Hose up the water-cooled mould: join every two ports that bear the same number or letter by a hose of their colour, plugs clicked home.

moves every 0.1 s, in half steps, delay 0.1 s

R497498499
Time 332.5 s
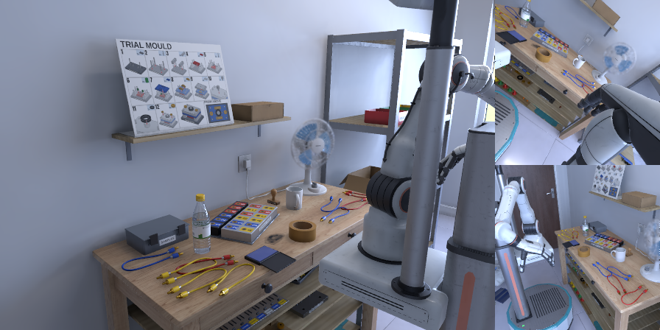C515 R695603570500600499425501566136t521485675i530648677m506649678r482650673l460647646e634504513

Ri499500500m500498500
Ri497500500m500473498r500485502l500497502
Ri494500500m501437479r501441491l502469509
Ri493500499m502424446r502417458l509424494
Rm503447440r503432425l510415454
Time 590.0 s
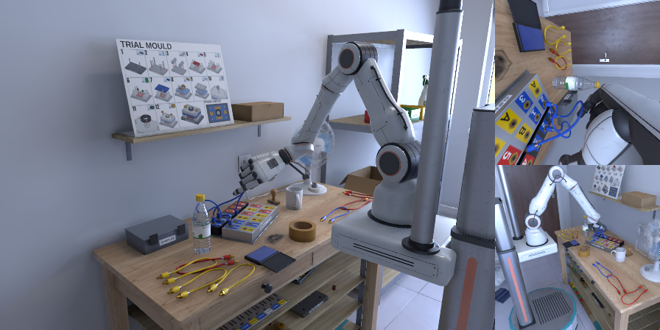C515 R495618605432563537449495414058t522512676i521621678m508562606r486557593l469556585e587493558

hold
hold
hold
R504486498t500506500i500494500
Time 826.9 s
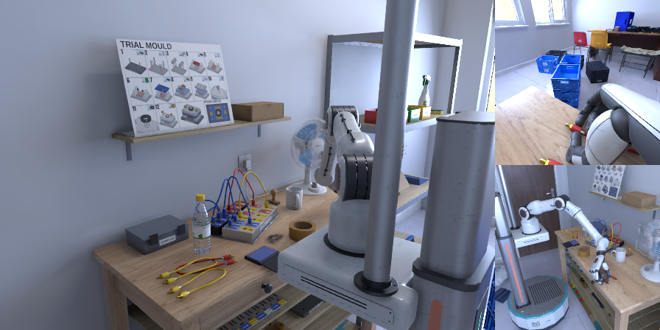C515 R631662656525583550589500455003t525548655i526583657m509562605r486557594l469556584e578542559

Rt501511495i502490495r500500496
R501498497m500500495r500500496l501501496
R501490497t501510497i502490496m500500495r500500496l501501497
R502480499t501508498i501492497r500501496l500501497
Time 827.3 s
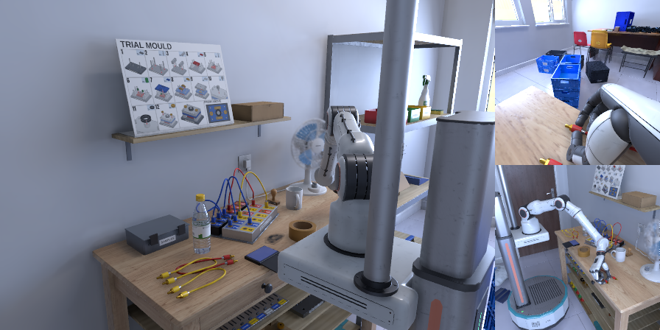C515 R631662656525583550589500455000t524550653i526581655m509561600r486557589l470557580e578542559

R500470500t501504499i501495498m500500496r500501496l500501497
R499468498t501503500i501496498m500500496r500501496l500501497
R499478498t501503499m500500496r499501496l500501497
Rm500501496r499501496l500501497
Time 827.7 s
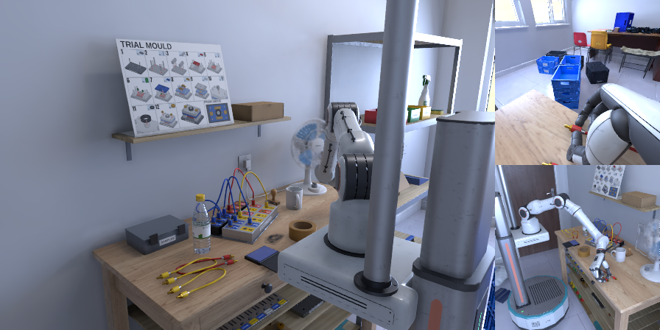C515 R631657657525583550589500455000t524550654i526581657m509561594r486558584l470559576e577539558

Rt501505498i501494497r499501497
hold
R501494497t501506498i501493497m500502499r500502499
R498478496t501511496i501489495m500501500r500502500l501499501
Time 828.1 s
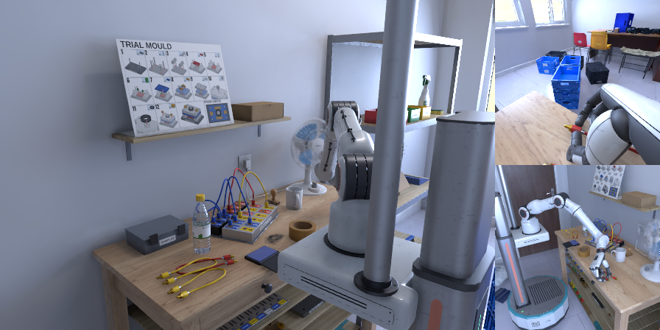C515 R631657657525583550589500455000t524550654i526581656m509562590r486559580l469560573e577538558

R495460496t502514494i502486493m500501500l500499500
R491442496t503516493i503485491
R488438491t503514494i503486492m500501499r500501499l500500499
R483434489t503515493i503485491
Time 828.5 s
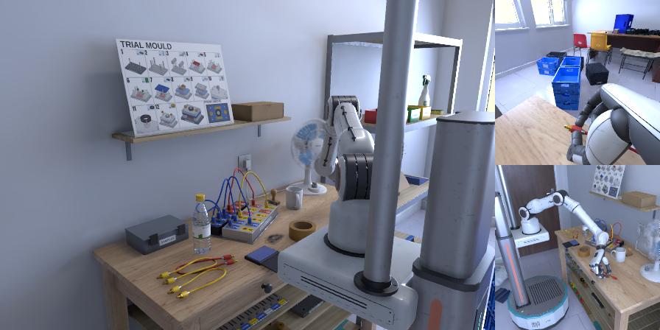C515 R630649656525583550589500455000t524551654i526580657m509564590r486560580l469559573e577533555

R477436487t503518491i503482489
R474436487t503521489i503479487
R472438486t504524488i504477485
R468438483t505526486i506474483
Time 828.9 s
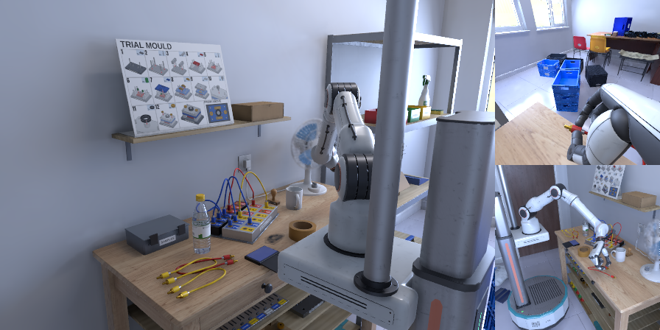C515 R625635654525583550589500455000t524551654i526580656m509564589r486561580l468559572e574522550

R468440483t505529483i505472480
R467440482
R465442483
R465442483
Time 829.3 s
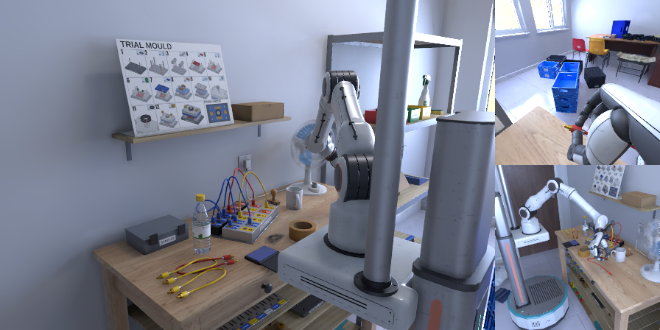C515 R618623651525583550589500455000t524552654i526580656m509564589r486561580l468559572e571513544

R465442483
R465444483
R465442483
R465440483
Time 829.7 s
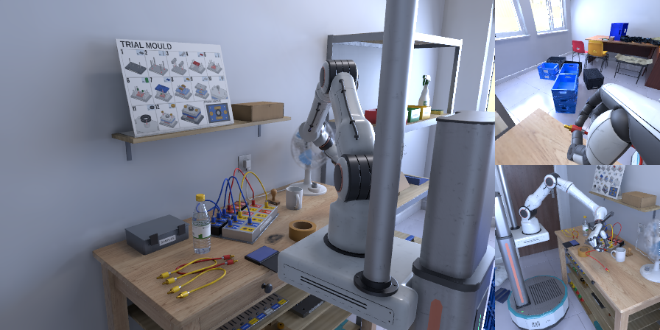C515 R611610647525583550589500455000t524552654i526580656m509564589r486561580l468559572e568505538

R468440483
R469440485
R471438484
R473438485
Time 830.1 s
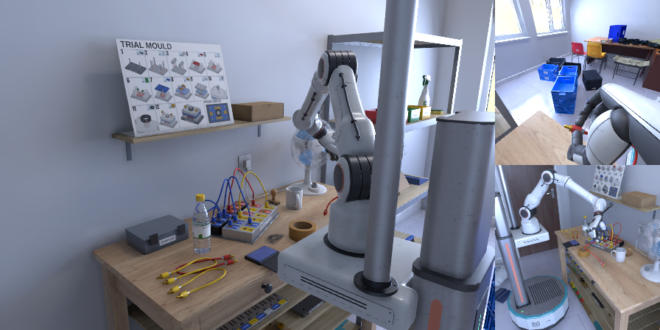C515 R603597644525583550589500455000t524552654i526580656m509564589r486561580l468559572e565499531

R474436487
R480434488
R486436492
R490442494
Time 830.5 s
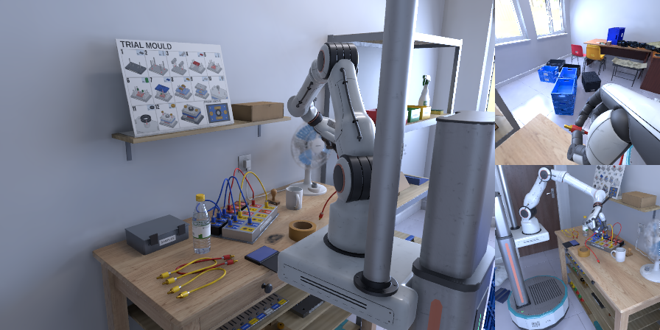C515 R598584641525583550589500455000t524552654i526580656m509564589r486561580l468559572e564494525

R494450497
R499470498
hold
hold
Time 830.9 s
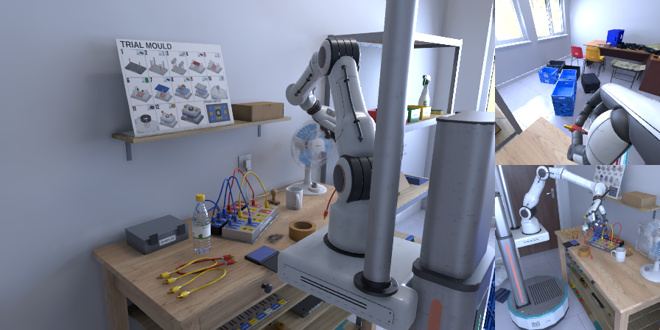C515 R597574641525583550589500455000t524552654i526580656m509564589r486561580l468559572e564492522

hold
hold
hold
hold
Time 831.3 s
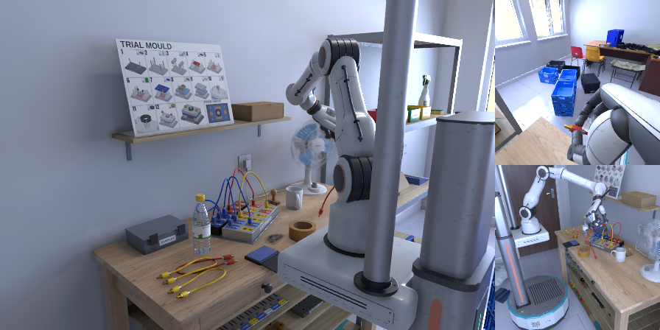C515 R597574641525583550589500455000t524552654i526580656m509564589r486561580l468559572e564492522

hold
Rt506529484
hold
hold
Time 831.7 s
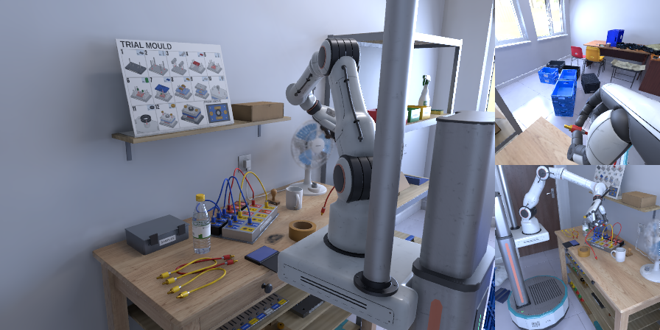C515 R597574641525583550589500455000t524552654i526580656m509564589r486561580l468559572e564492522

hold
hold
hold
hold
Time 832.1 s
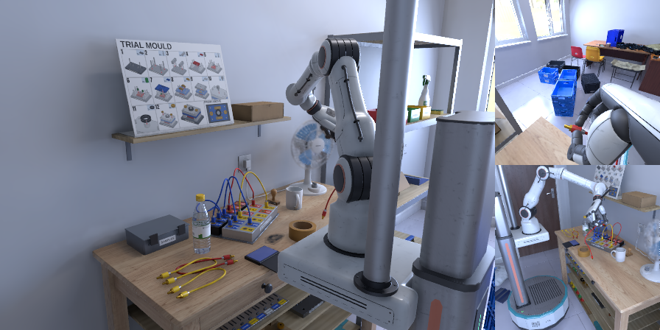C515 R597574641525583550589500455000t524552654i526580656m509564589r486561580l468559572e564492522

hold
hold
hold
hold
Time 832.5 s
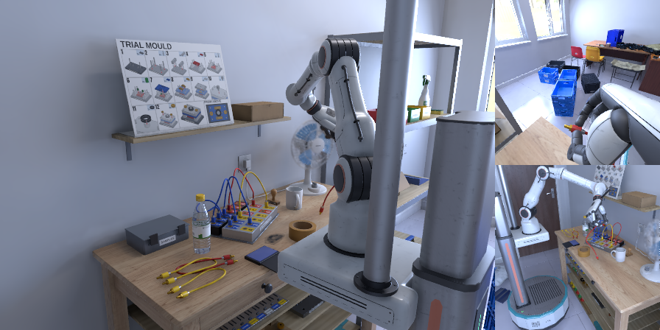C515 R597574641525583550589500455000t524552654i526580656m509564589r486561580l468559572e564492522

hold
hold
hold
hold
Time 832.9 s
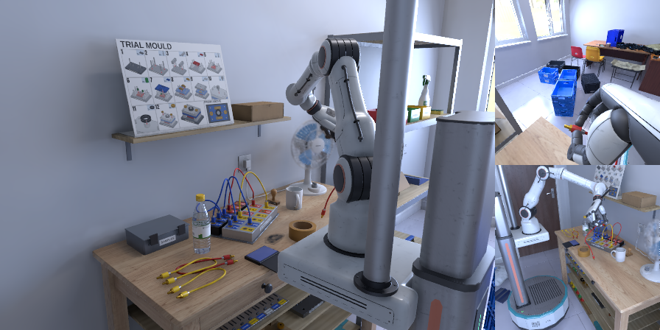C515 R597574641525583550589500455000t524552654i526580656m509564589r486561580l468559572e564492522

hold
hold
hold
hold
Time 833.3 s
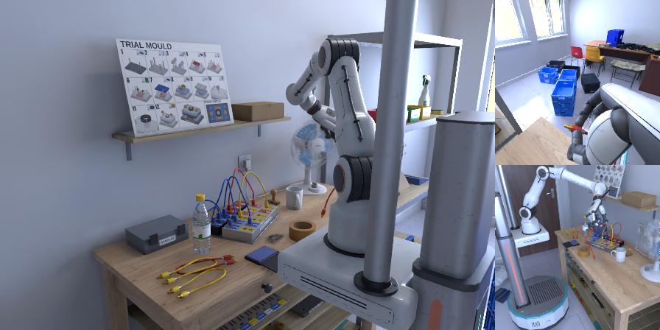C515 R597574641525583550589500455000t524552654i526580656m509564589r486561580l468559572e564492522

hold
hold
hold
hold
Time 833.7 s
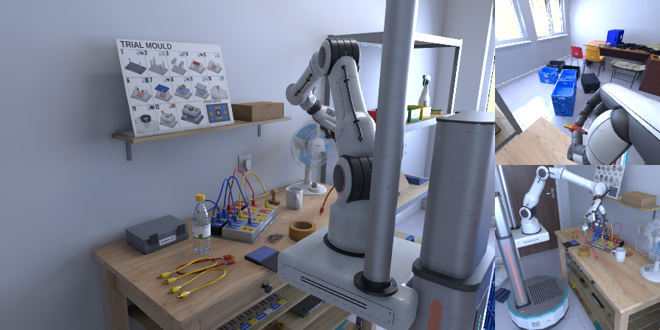C515 R597574641525583550589500455000t524552654i526580656m509564589r486561580l468559572e564492522

hold
hold
hold
hold
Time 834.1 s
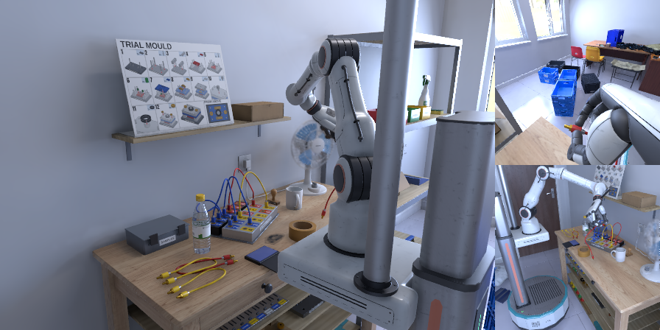C515 R597574641525583550589500455000t524552654i526580656m509564589r486561580l468559572e564492522

hold
hold
hold
hold
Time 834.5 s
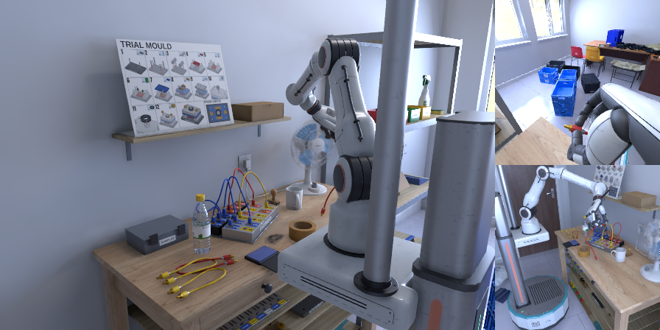C515 R597574641525583550589500455000t524552654i526580656m509564589r486561580l468559572e564492522

hold
hold
hold
Rt507528484
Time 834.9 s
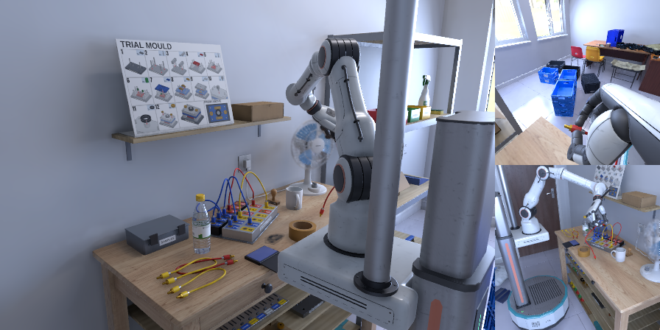C515 R597574641525583550589500455000t524552654i526580656m509564589r486561580l468559572e564492522

hold
hold
hold
hold
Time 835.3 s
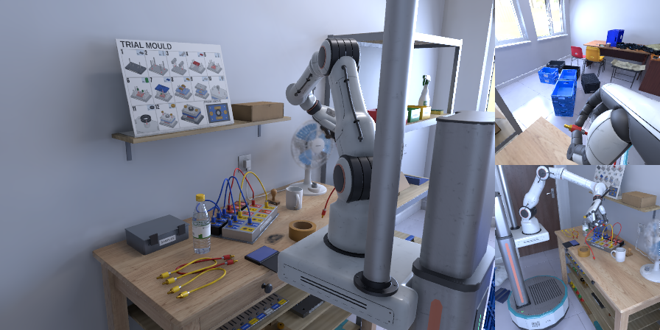C515 R597574641525583550589500455000t525552654i526580656m509564589r486561580l468559572e564492522

hold
hold
hold
hold
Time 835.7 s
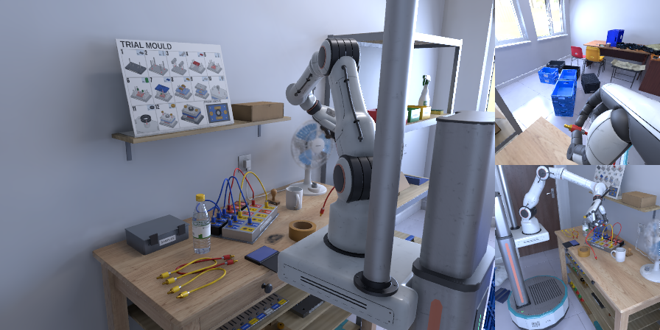C515 R597574641525583550589500455000t525552654i526580656m509564589r486561580l468559572e564492522

hold
hold
hold
hold
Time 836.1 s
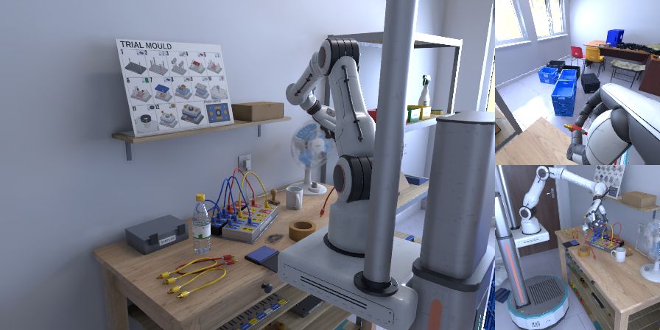C515 R597574641525583550589500455000t525552654i526580656m509564589r486561580l468559572e564492522

hold
hold
hold
hold
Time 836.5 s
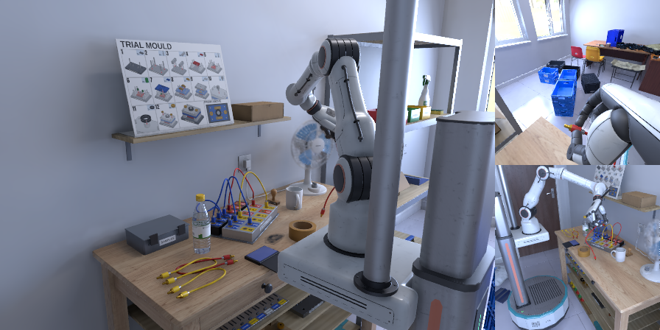C515 R597574641525583550589500455000t525552654i526580656m509564589r486561580l468559572e564492522

hold
hold
hold
hold
